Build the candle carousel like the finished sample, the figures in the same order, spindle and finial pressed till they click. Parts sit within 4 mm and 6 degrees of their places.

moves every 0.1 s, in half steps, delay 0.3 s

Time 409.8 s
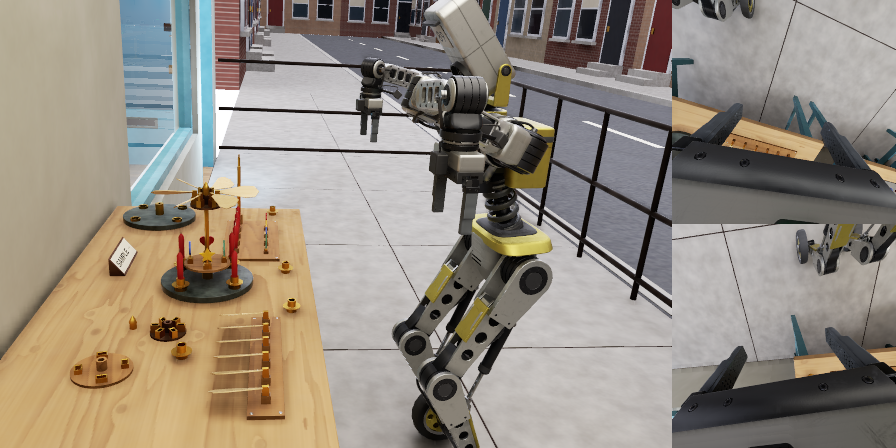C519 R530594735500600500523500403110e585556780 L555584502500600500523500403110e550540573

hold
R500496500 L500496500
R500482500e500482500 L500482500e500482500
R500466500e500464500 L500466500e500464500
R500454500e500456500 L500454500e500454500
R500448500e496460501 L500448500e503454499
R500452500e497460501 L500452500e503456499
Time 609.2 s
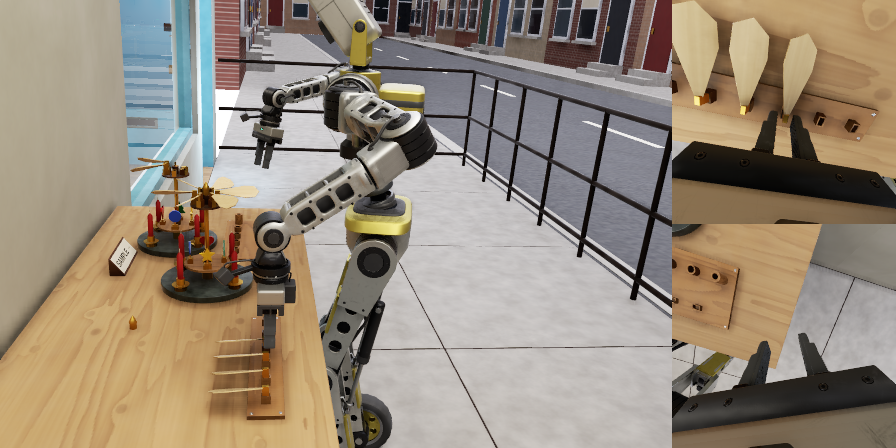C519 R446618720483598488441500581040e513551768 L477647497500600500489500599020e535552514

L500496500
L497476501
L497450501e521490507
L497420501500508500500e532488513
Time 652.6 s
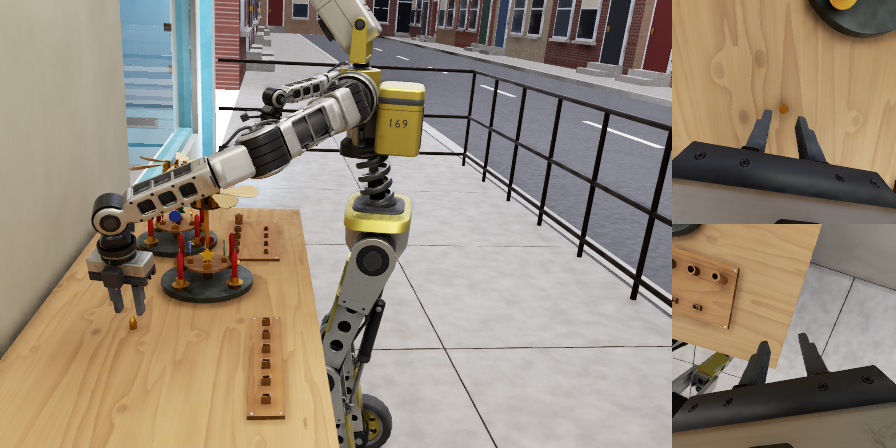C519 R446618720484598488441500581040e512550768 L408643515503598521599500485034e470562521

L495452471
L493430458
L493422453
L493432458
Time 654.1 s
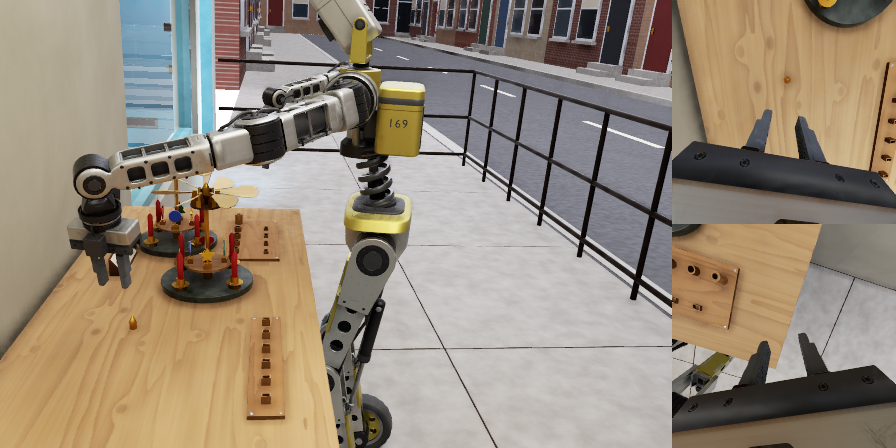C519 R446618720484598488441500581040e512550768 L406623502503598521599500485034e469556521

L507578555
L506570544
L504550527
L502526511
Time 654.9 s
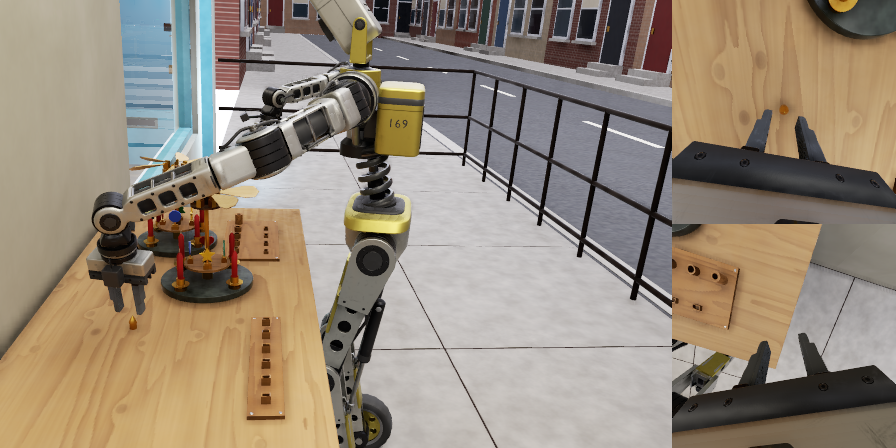C519 R446618720484598488441500581040e512550768 L408643515503598521599500485034e471562521

hold
L501518504501500498500
L499534508
L499534508
L501524504
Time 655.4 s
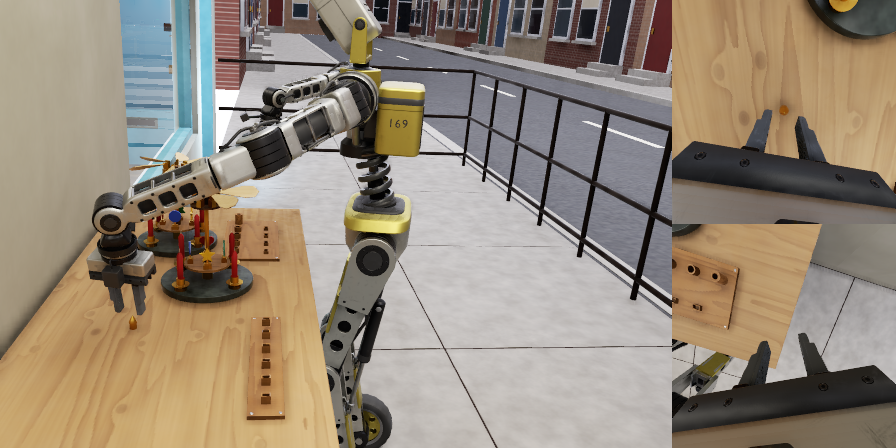C519 R446618720483598488441500581040e512550768 L408643515503598521599500485034e471562521

L501514503
L500504500500500500466
L500500500
hold
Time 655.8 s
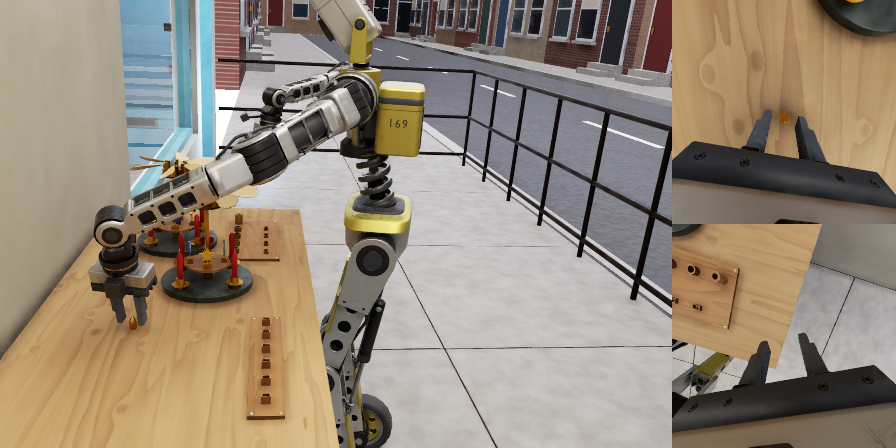C519 R446618720483598488441500581040e512550768 L408650517504598521599499485034e469565523

hold
L500496500
L496474505
L489450515
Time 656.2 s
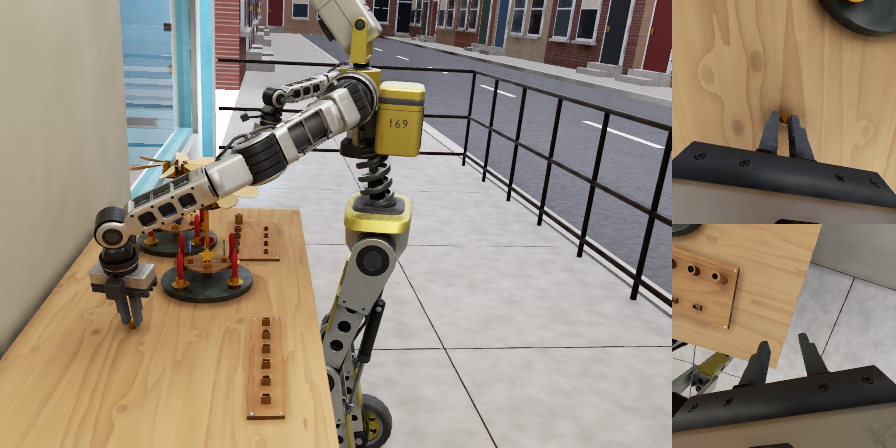C519 R446618720483598488441500581040e512550768 L408650517504598521599499485014e469566523

L468442544e492472499
L448448573e470478515
L435452592
L432452593
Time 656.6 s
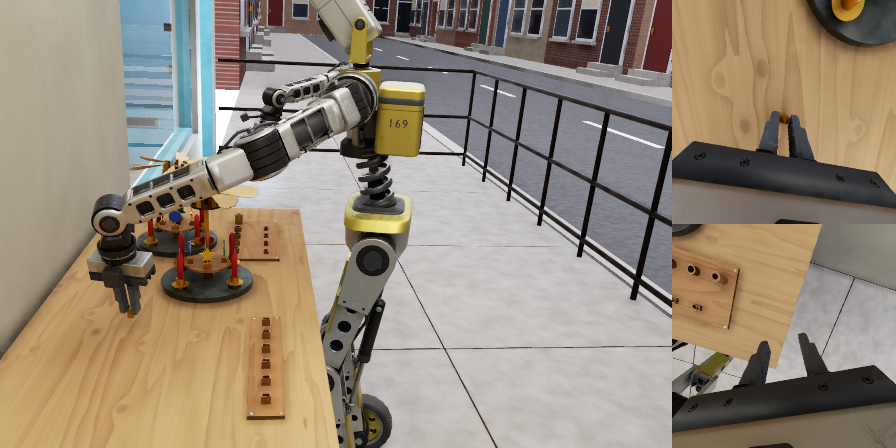C519 R446618720483598488441500581040e512550768 L406643519503598521599500486014e470563522

L432452593
L432452593
L435452596
L443450599
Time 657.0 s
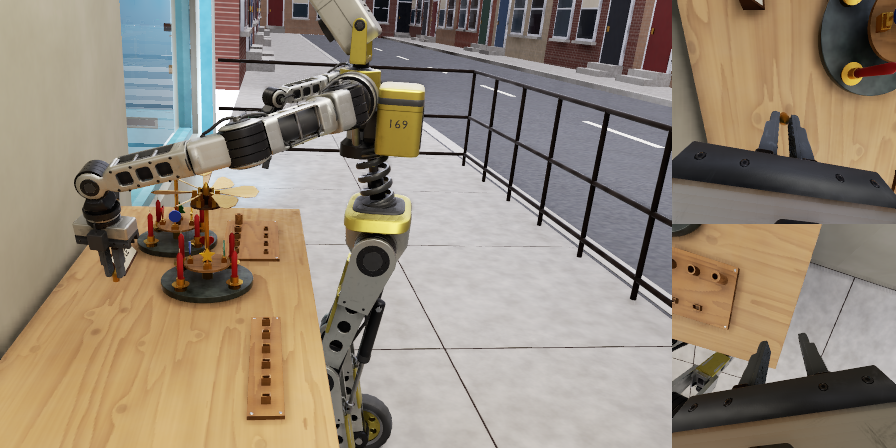C519 R446618720483598488441500581040e513550768 L392632538504598521599499485014e461560527

L456448603
L470446606
L488444610
L505444609
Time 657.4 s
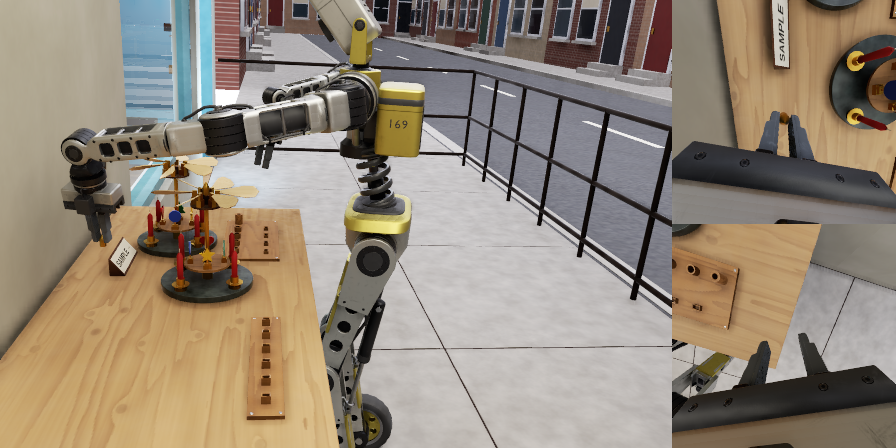C519 R446618720484598488441500581040e513550768 L379622559504598521599499485014e449557539

L522444609
L536446605
L545448602
Re502500501 L551450600e494472513
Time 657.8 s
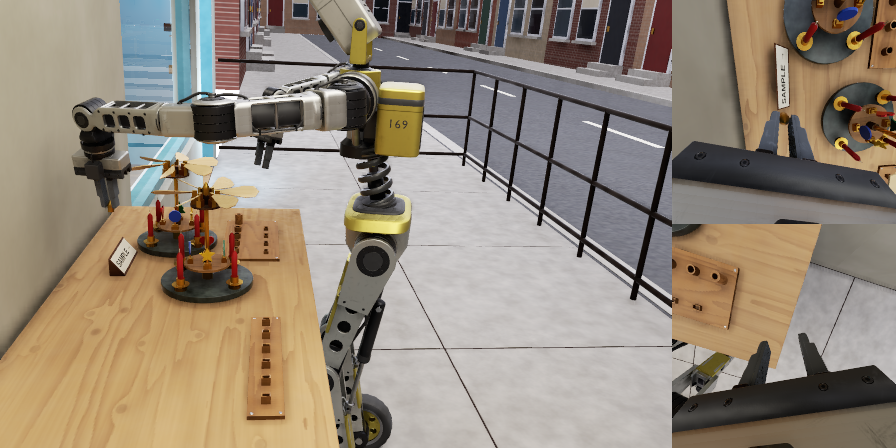C519 R446618720484598488441500581040e512550768 L378610583504598521599500485014e444553546

L552448600
L554448601
L553450598
L547458590
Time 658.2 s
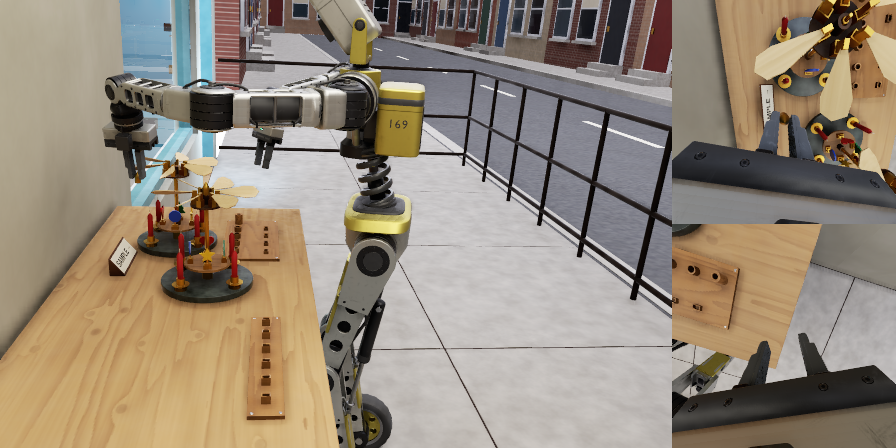C519 R446618720484598488441500581040e513550768 L387598605503598521599500485014e442547548

L535482565
L521504539500500500500
L507510515
hold
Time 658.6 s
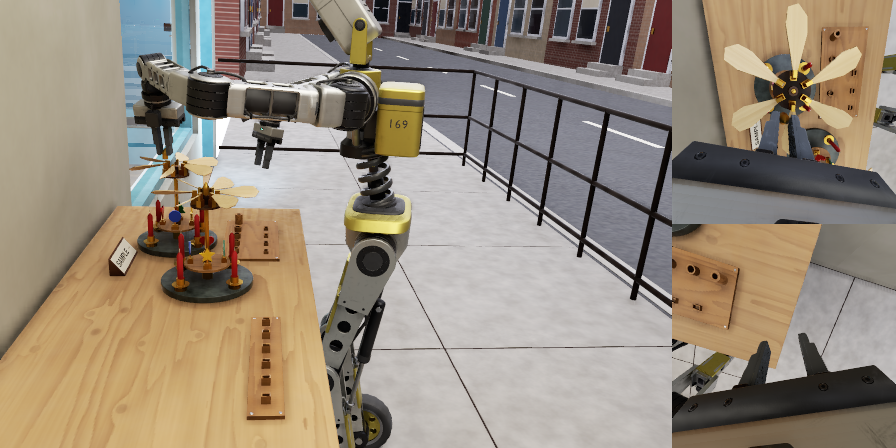C519 R446618720484598488441500581040e513550768 L398589626504598521599500485014e439542555

L500500500
hold
hold
hold
hold
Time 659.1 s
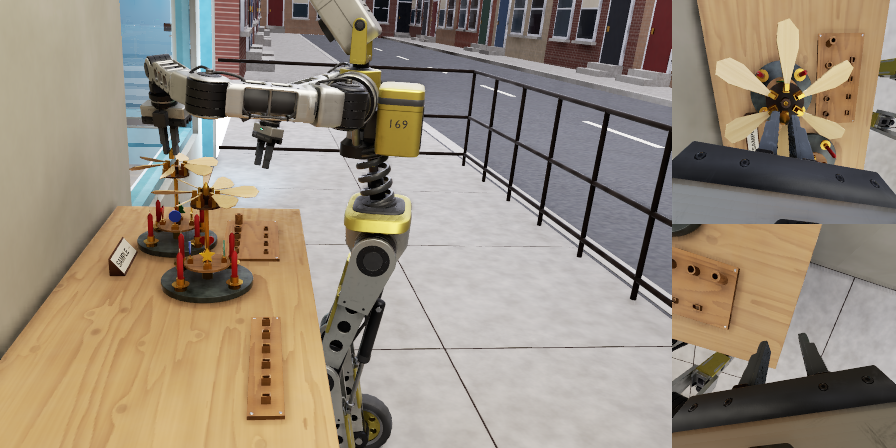C519 R446618720483598488441500581040e513550768 L400590629503598521599500485014e438543558

L503508516
L507514530
L505510523
L502504507
L500500500
hold
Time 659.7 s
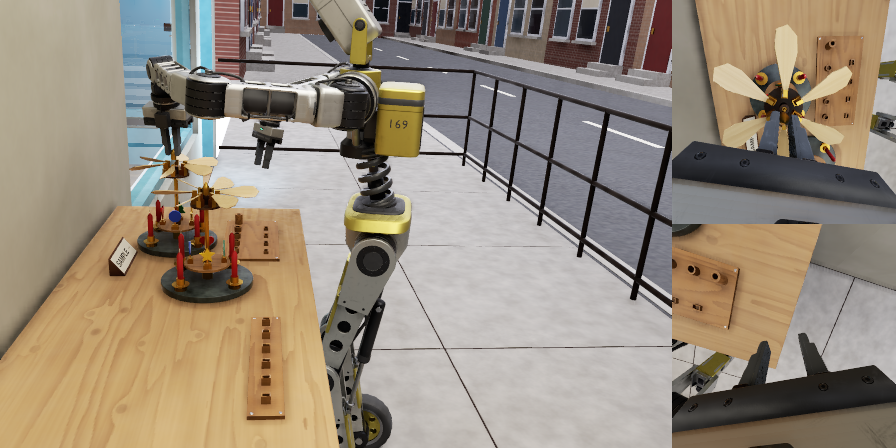C519 R446618720483598488441500581040e513550768 L401591632503598521599500485014e437543560

L500500500
L500504500
L500510500
L500512500
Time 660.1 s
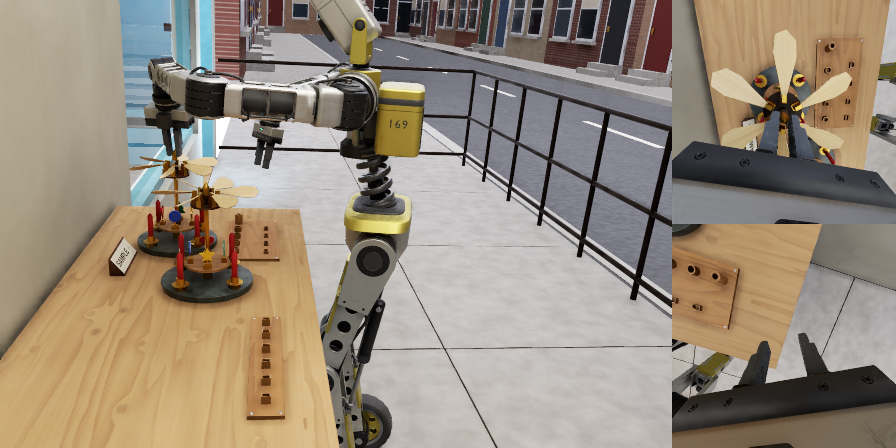C519 R446618720484598488441500581040e513550768 L401592633503598521599500486014e437543560

L500512500
L500512500
L500512500
L500512500
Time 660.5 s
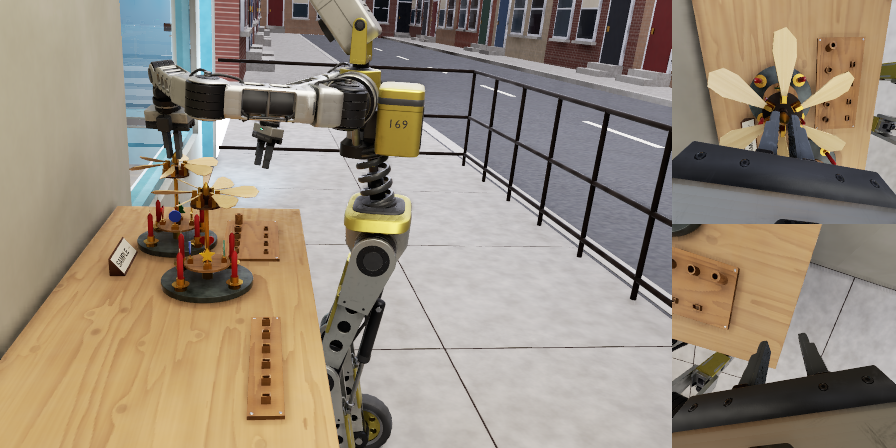C519 R446618720484598488441500581040e513550768 L401594633504598521599500485014e437544560

L500514500
hold
hold
L500508500
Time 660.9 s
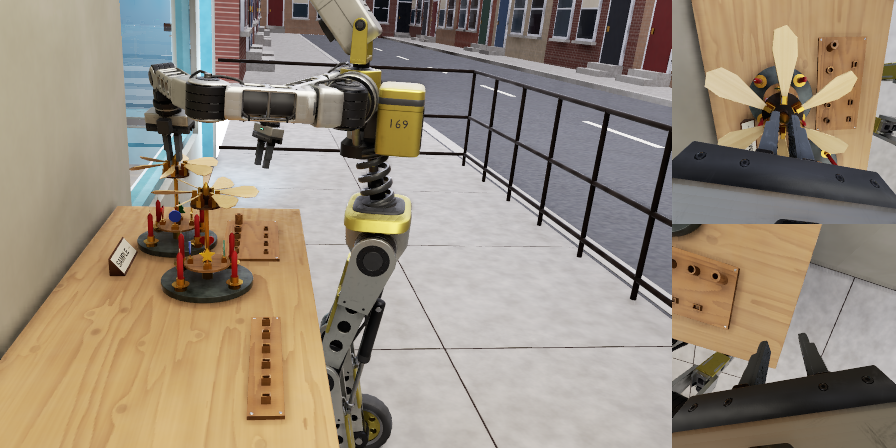C519 R446618720483598488441500581040e513550768 L401595633503598521599500486014e437545560

L500502500500500500510
L500500500500500500507
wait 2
L500496500
L499476496494500500500
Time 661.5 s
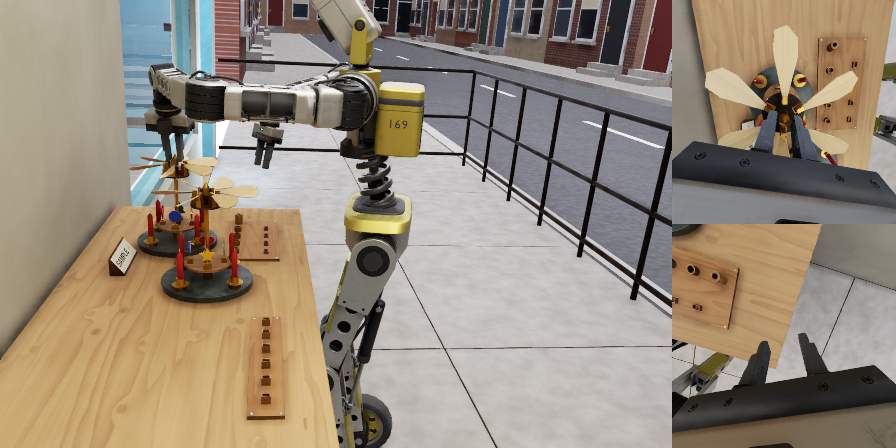C519 R446618720484598488441500581040e513551768 L401595633503598521599500485021e437545560

L498460493487500502500
L498470499475500504500
L501492504466500505479
L501500504475500504500
